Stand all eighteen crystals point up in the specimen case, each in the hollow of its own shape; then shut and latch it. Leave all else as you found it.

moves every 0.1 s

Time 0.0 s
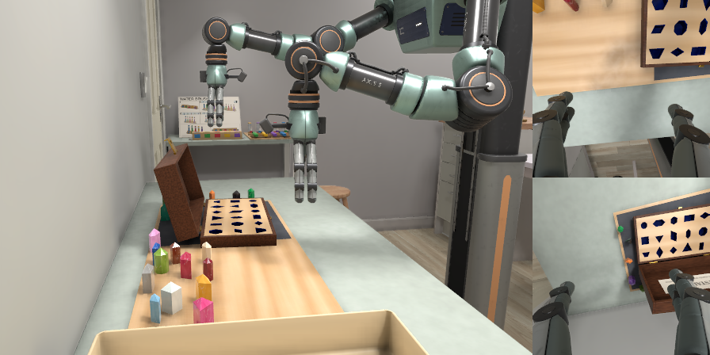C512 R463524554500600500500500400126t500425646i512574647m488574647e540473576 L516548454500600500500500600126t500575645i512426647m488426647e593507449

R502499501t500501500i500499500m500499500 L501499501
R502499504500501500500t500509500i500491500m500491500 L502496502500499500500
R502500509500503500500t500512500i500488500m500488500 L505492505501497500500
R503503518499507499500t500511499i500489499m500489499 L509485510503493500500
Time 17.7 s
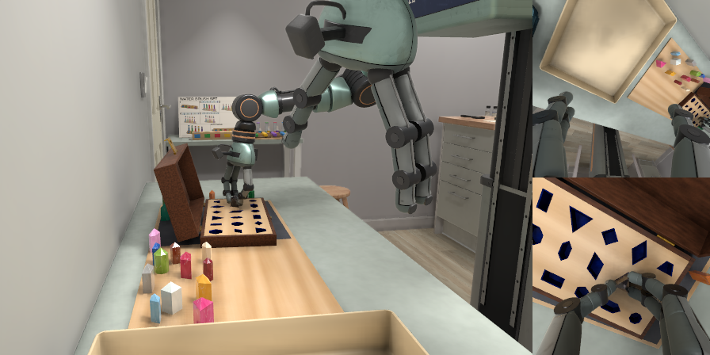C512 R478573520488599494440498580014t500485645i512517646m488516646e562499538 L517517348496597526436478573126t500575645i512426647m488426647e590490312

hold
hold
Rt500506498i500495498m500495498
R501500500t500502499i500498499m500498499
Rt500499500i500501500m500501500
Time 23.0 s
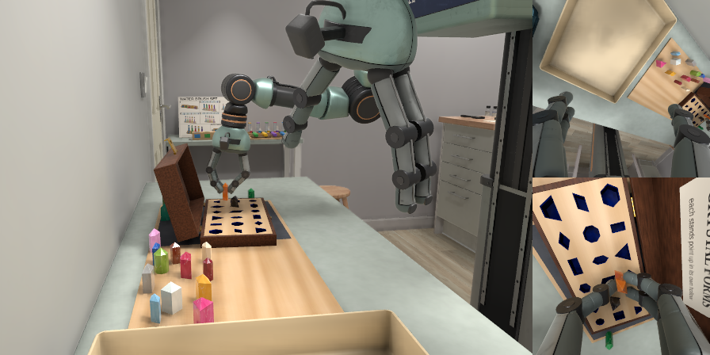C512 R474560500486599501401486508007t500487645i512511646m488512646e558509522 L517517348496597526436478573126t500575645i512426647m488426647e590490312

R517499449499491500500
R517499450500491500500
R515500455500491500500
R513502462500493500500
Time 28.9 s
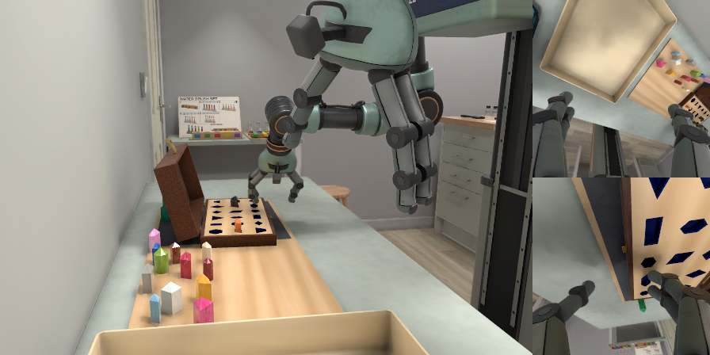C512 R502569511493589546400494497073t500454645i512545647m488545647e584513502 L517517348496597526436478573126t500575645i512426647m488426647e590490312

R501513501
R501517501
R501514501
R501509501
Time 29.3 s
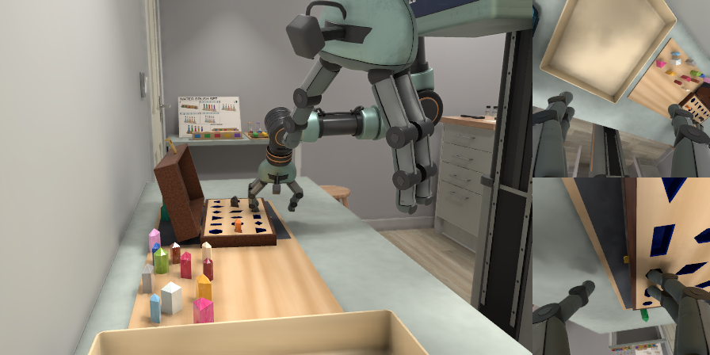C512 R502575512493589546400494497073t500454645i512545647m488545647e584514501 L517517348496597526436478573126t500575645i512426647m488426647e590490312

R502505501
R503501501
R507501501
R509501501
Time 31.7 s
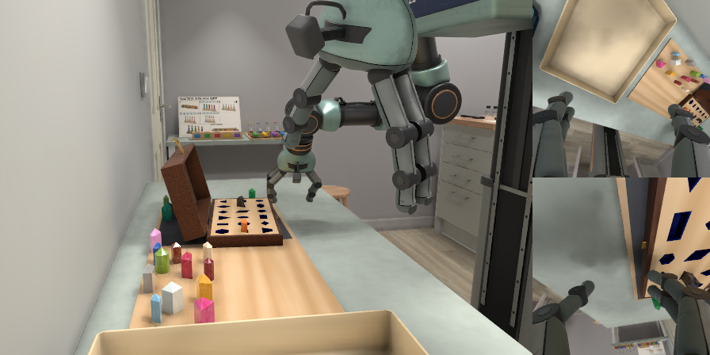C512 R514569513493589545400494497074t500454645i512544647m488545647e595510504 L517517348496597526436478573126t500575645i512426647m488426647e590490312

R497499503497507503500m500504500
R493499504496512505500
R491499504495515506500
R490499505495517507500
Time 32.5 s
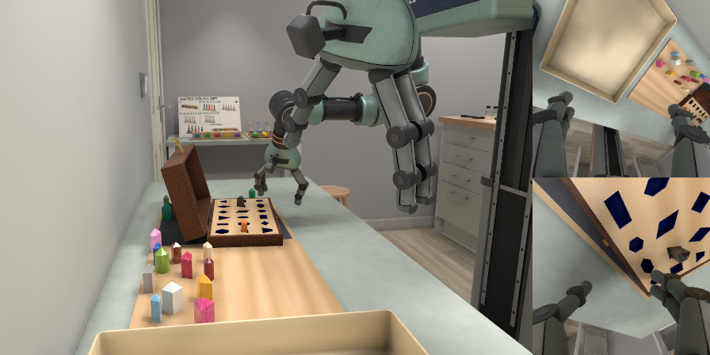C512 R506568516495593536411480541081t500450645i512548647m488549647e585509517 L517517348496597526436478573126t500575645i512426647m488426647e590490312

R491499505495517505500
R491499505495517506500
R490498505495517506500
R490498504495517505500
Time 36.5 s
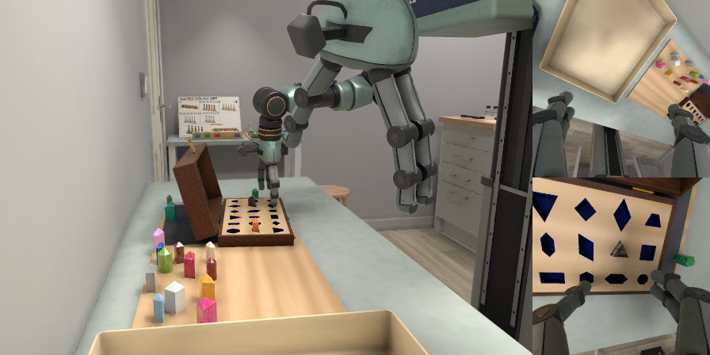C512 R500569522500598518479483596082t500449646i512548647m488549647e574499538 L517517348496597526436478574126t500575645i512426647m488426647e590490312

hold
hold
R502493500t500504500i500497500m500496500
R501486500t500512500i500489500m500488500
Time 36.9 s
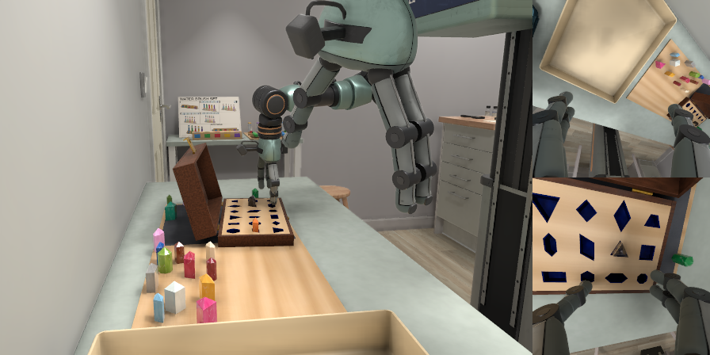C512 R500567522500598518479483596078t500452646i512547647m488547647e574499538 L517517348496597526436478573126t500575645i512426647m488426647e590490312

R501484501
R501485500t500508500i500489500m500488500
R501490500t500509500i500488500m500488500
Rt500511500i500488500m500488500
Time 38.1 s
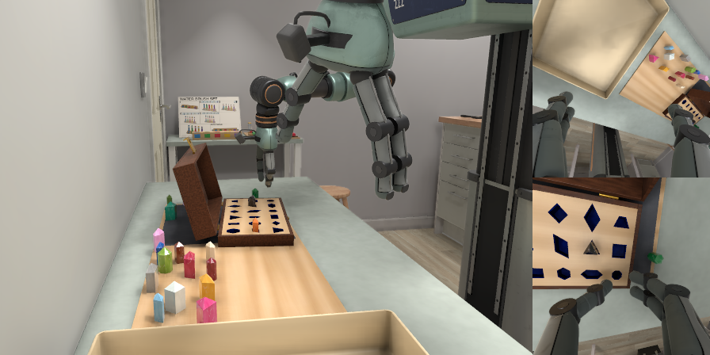C512 R497562536500598518479483596023t500479646i512519647m488519647e571495554 L515517362496597525436478573126t500575645i512426647m488426647e588491324

B500482500
hold
hold
hold
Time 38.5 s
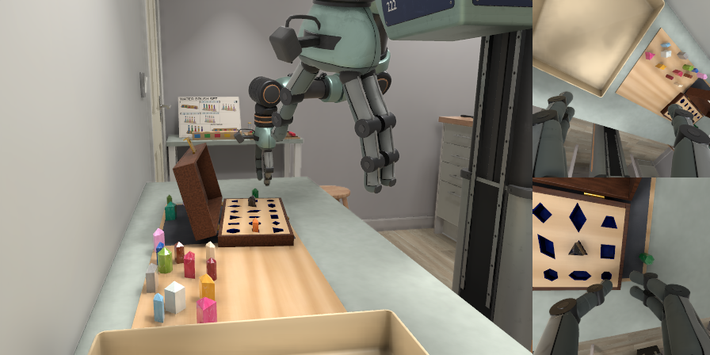C512 R497562537500598518479483596023t500479646i512519647m488519647e570496558 L514517363496597526436478573126t500575645i512426647m488426647e588490328

hold
hold
hold
hold
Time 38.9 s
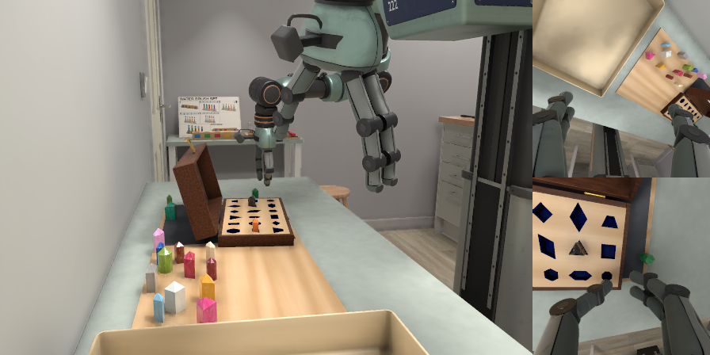C512 R497562538500598517479483596023t500479646i512519647m488519647e570495558 L514517364496597525436478574126t500575645i512426647m488426647e588490328

hold
hold
hold
R498499505500499500500
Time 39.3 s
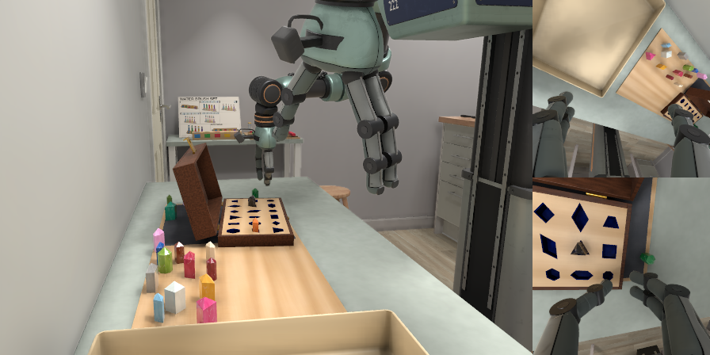C512 R497562537500598518478483596023t500479646i512519647m488519647e570495558 L515517363496597526436477573126t500575645i512426647m488426647e588490328

R493499512
R485500520499497499500
R479500527499495498500
R471499533498494497500
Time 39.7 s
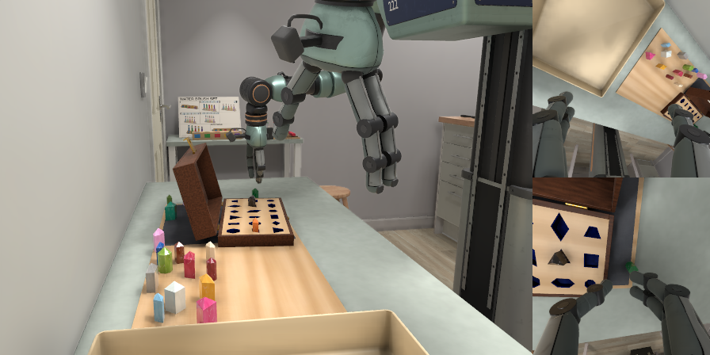C512 R491562545501599517474484595023t500479646i512519647m488519647e564492562 L514517364496597526436478573126t500575645i512426647m488426647e588490328

R464499535498493497500
R456499532498492498500
R452500525498492498500
R450500516499492498500
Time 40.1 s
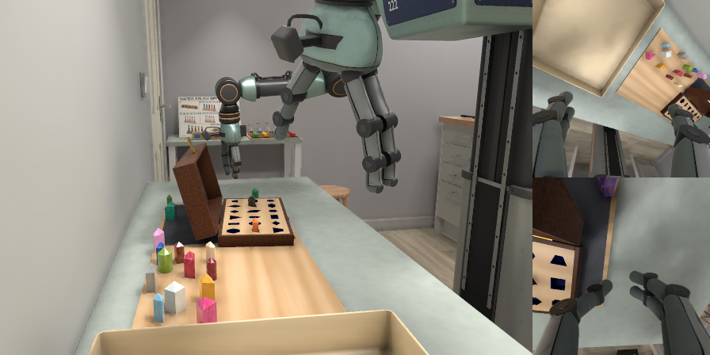C512 R470562560504599513462489592023t500479646i512520647m488519647e549493559 L514517364496597525436478573126t500575645i512426647m488426647e588490328

R448500509499491498500
R445499503499491499500
R446498499499492500500
R450497492499493501500
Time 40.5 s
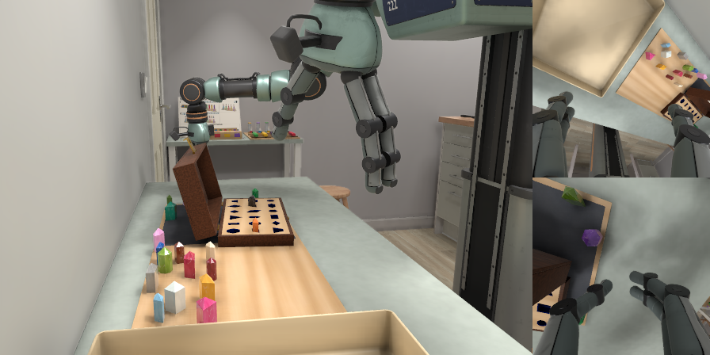C512 R447562561504599511451493587023t500479646i512520647m488519647e526495544 L514517364496597526436478573126t500575645i512426647m488426647e588490328

R455497486499494501500
R465497478499494501500
R477498471499494501500
R489501462499493499500
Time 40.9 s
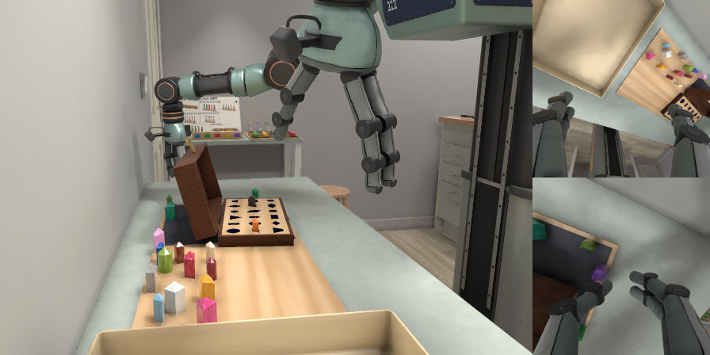C512 R434562550503600509444494582023t500479646i512520647m488519647e510489532 L514517364496597526436478573126t500575645i512426647m488426647e588490328

R497502454499493498500
R502502448499494498500
R505502446499495498500
R507501447500496498500
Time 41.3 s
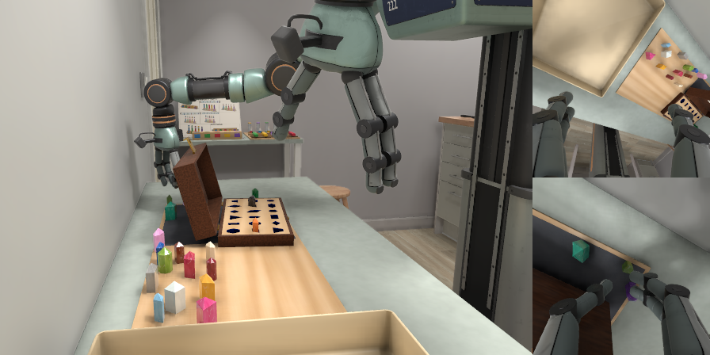C512 R434563528506600508436498577023t500479646i512520647m488519647e510493522 L514517364496597526436478573126t500575645i512426647m488426647e588490328

R508501450501496498500
R507502458501496497500
R506504468500497496500
R504506482
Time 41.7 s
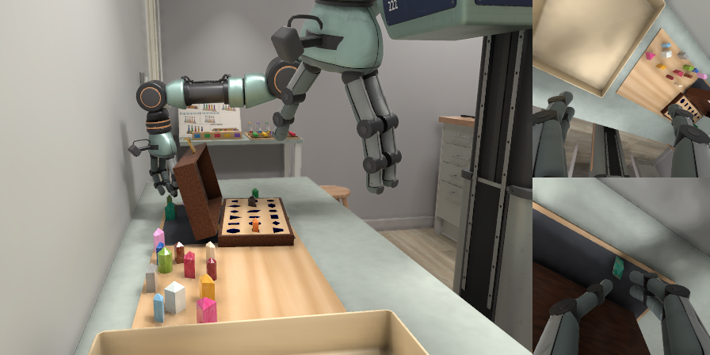C512 R437565512510599509433500574023t500479646i512520647m488519647e510496511 L514517363496597526436478573126t500575645i512426647m488426647e588490328

R502508491500499499500
R502506497
hold
hold
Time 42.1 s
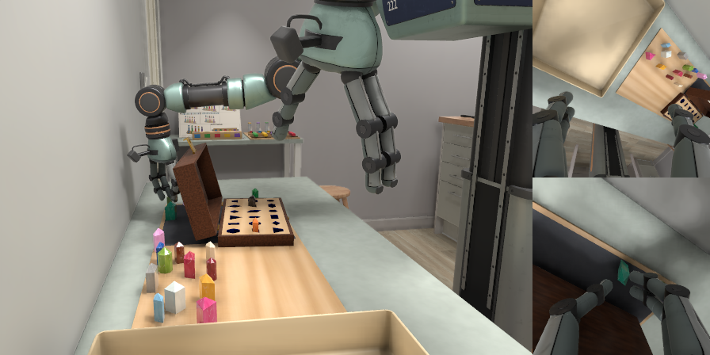C512 R437567510510599510432500573023t500479646i512520647m488519647e510496509 L514517364496597526436478573126t500575645i512426647m488426647e588490328

hold
hold
R501502502500501500500
R501507503
R501513503500501500500
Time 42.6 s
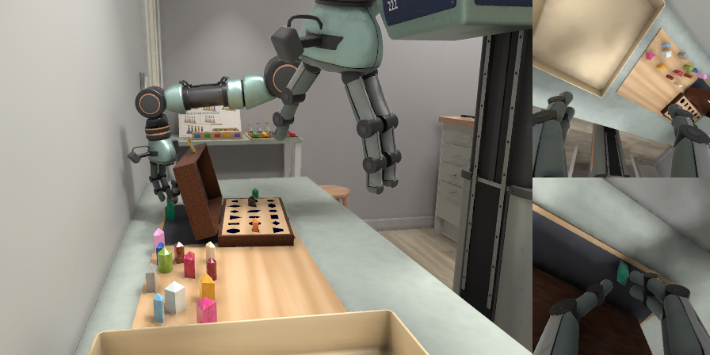C512 R437569511510599509433500574023t500479646i512520647m488519647e509495509 L514517363496597526436478573126t500575645i512426647m488426647e588490328

R501517502500501500500
R501514501
R501509500
R501505501
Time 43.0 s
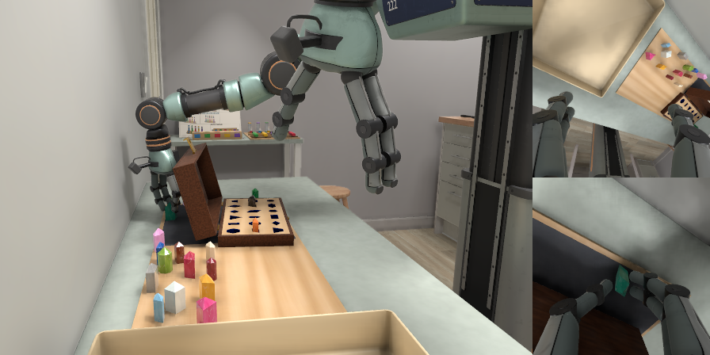C512 R437575511511599509433500575023t500479646i512520647m488519647e507493508 L514517363496597526436478573126t500575645i512426647m488426647e588490328

hold
R501498501
hold
hold
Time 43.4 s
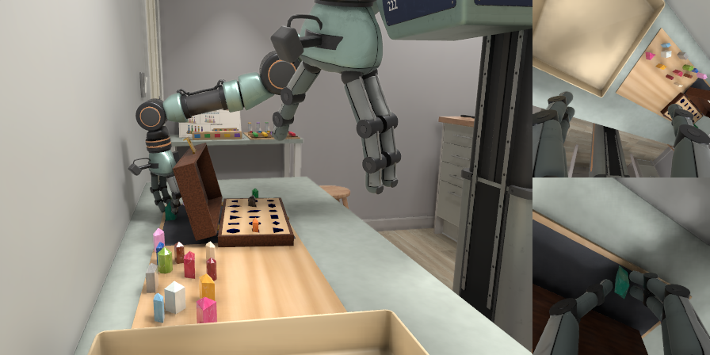C512 R437575511510599509433500575023t500479646i512520647m488519647e507493508 L514517363496597526436478573126t500575645i512426647m488426647e588490328

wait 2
Rt500506500i500494500m500494500
hold
Rt500506500i500494500m500494500
Rt500506500i500494500m500494500
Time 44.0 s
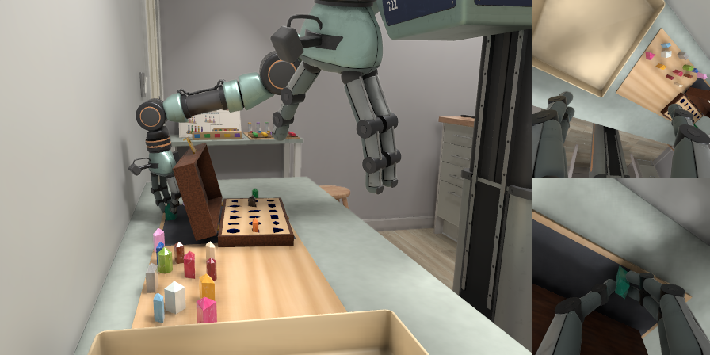C512 R437575511510599509433500575013t500484646i512515647m488514647e507493508 L514517363496597526436478573126t500575645i512426647m488426647e588490328

Rt500501500i500493500m500497500
Rt500504498i500497498m500497498
Rt500508496i500495497m500495497
Rt500512495i500494497m500493497
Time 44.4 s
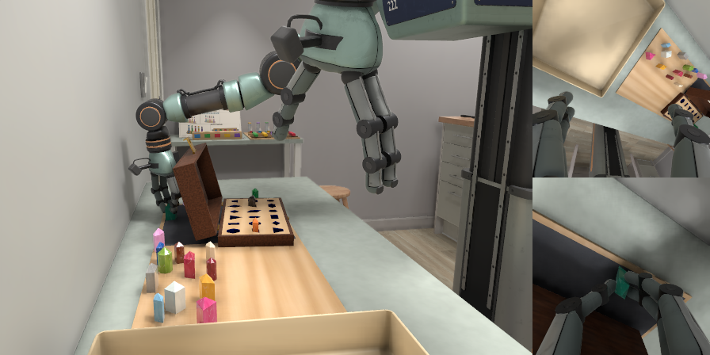C512 R437575511510599509433500575010t500486646i512513647m488513647e507493508 L514517363496597526436478573126t500575645i512426647m488426647e588490328

R501496500i500493497m500492497
R501491500i500492497
R502482500
R502471500
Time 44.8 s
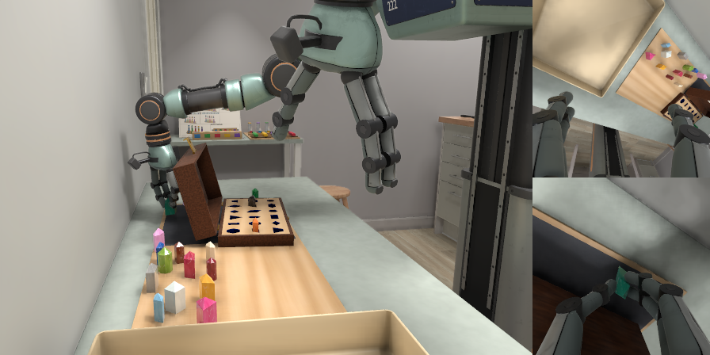C512 R437572511510599509433500575009t500486645i512513647m488513647e508494509 L514517363496597526436478573126t500575645i512426647m488426647e588490328

R502466501
R501469503499501500500
R499478508499502501500
R497487516500502503500
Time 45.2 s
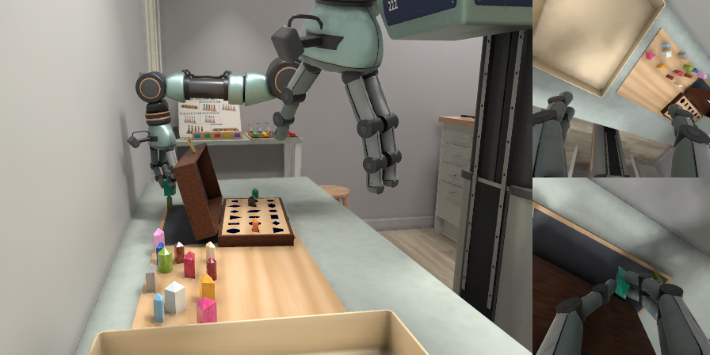C512 R437559513509599509434500576009t500486645i512513647m488513647e511496512 L514517363496597526436478573126t500575645i512426647m488426647e588490328

R496495527500503505500
R495498539500505506500
R496498549500506504500
R497499553500505501500
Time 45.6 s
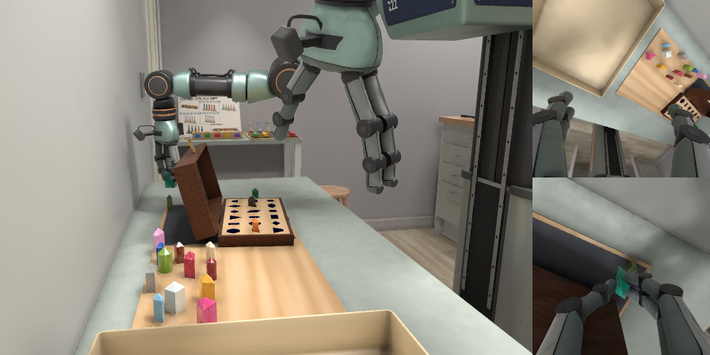C512 R434558531503600508440495580009t500486645i512513647m488513647e512495521 L514517364496597526436478573126t500575645i512426647m488426647e588490328

R498499554500505499500
R499498554500505498500
R504498546500504498500
R512498537500504499500
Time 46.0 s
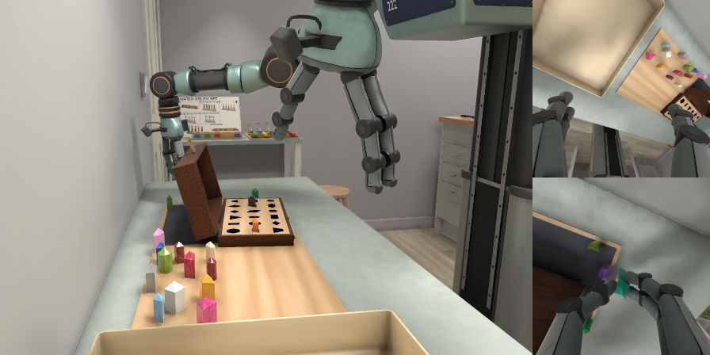C512 R434558552507599508446497584009t500486645i512513647m488513647e508487531 L514517364496597526436478573126t500575645i512426647m488426647e588490328

R523499527499504500500
R535499520499504500500
R545498511498504500500
R552498502497505500500
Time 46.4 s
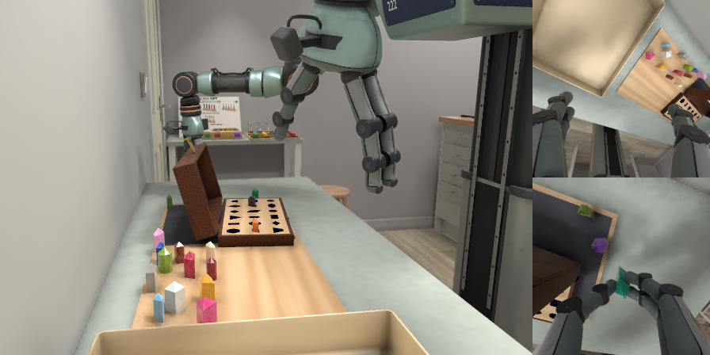C512 R447558559507600506450498587009t500486645i512513647m488513647e521493543 L514517364496597526436478573126t500575645i512426647m488426647e588490328

R554498494497505501500
R554498486497505501500
R551497479497505501500
R547497475497505501500
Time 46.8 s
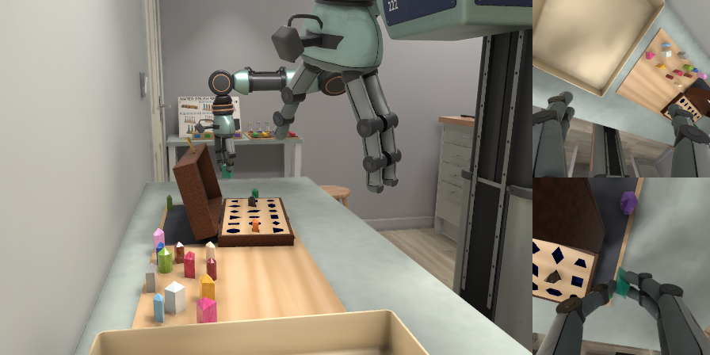C512 R469557553505600502456501590009t500486645i512513647m488513647e545492559 L515517364496597526436478573126t500575645i512426647m488426647e588490328

R542498468498504501500
R535500460499504499500
R526501455500503497500
R518502450501502496500
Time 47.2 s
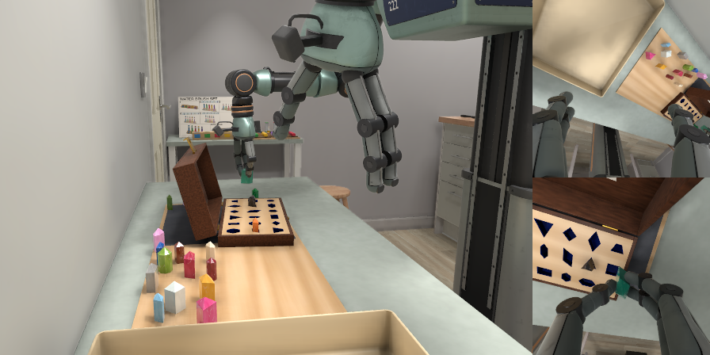C512 R485558535507600501461502592009t500486645i512513647m488513647e557494560 L515517364496597525436478573126t500575645i512426647m488426647e588490328

R513501447502502496500
R509500447503502497500
R507500452502501497500
R505501462502501497500
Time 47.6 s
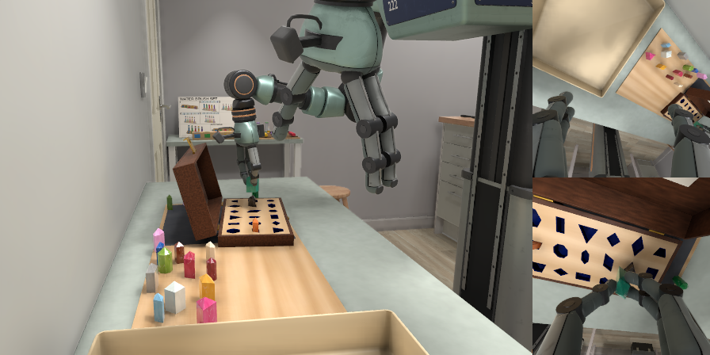C512 R488558516511599503464501593009t500486645i512513647m488513647e558510536 L514517363496597526436478573126t500575645i512426647m488426647e588490328

R503506475
R502514487
R501517496
R501515499
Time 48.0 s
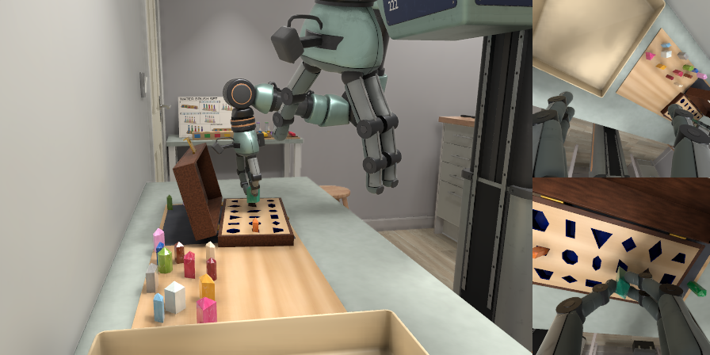C512 R489564508513599505464500593009t500486645i512513647m488513647e559514524 L514517363496597526436478573126t500575645i512426647m488426647e588490328

R501511500
hold
hold
hold
hold
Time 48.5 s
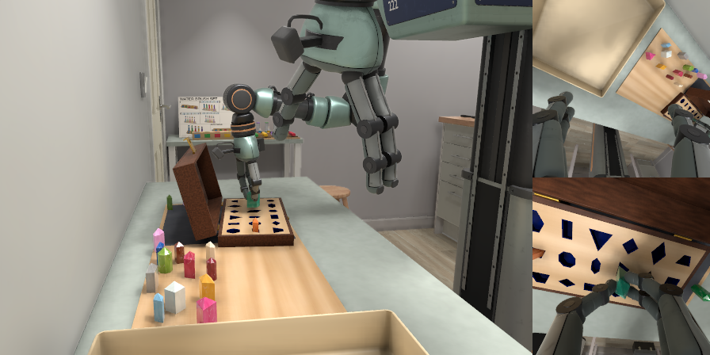C512 R489566508513599505464500593009t500486645i512513647m488513647e559514523 L514517363496597526436478573126t500575645i512426647m488426647e588490328

hold
R502503501502500500500
R502507501503501500500
R502509501
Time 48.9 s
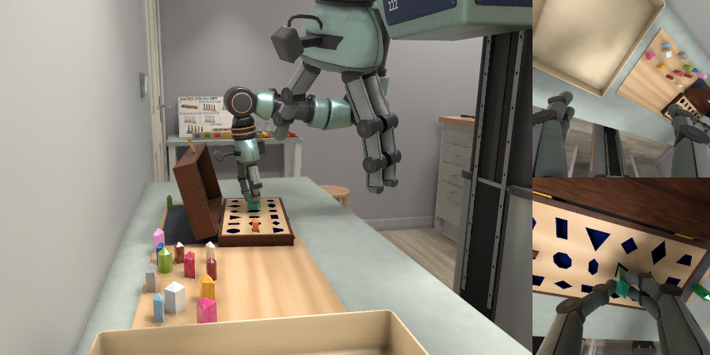C512 R489568509513599507465498594009t500486645i512513647m488513647e560515521 L514517363496597526436478573126t500575645i512426647m488426647e588490328

R501509501501500500500
R501509501
R500508500
R501505500
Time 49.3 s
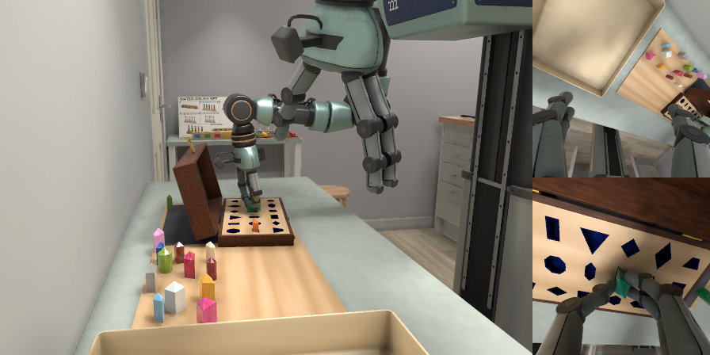C512 R489572509513599508465497594009t500486645i512513647m488513647e560515520 L514517363496597526436478573126t500575645i512426647m488426647e588490328

hold
R501499501
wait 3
R501500500t500505498i500496498m500496498
Rt500500501i500499500m500499500
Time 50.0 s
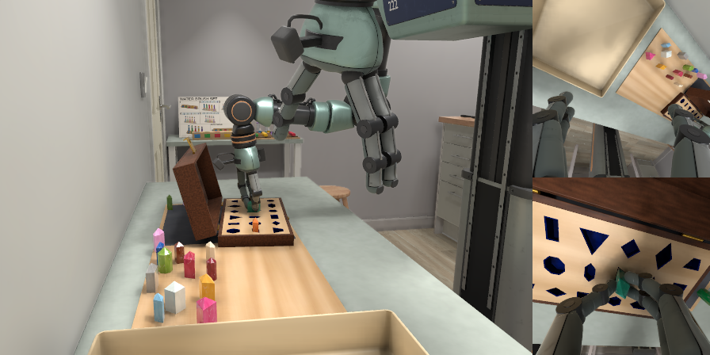C512 R490572509513599508465497593010t500486645i512513647m488513647e560515520 L514517363496597526436478573126t500575645i512426647m488426647e588490328

Rt500498500i500502500m500501500
R501498501t500497500i500503500m500503500
R500493501t500497499i500504500m500504500
R500487501t500493500i500508500m500507500
